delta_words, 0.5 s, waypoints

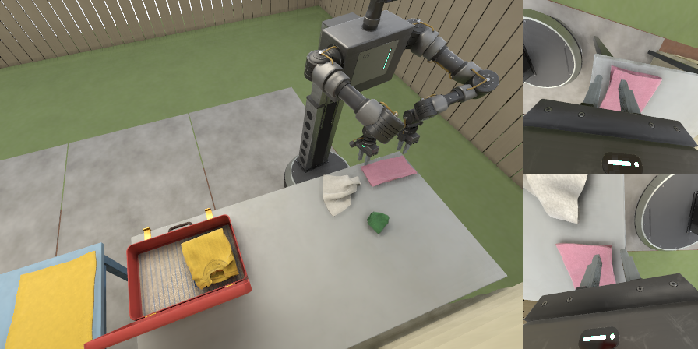R 501 1089 836, 6 98 -17, -44 18 88, 34. L 728 1093 910, 7 98 -19, 33 -20 -92, 30. Base. Camera 1146, -2 82 57, 100 3 0

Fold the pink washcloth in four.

R left 14 up 36 near 19 tipaway 4 ccw 7 tipleft 2 open 7 L left 9 up 33 near 12 tipaway 4 cw 3 tipleft 1 open 2 B500500501
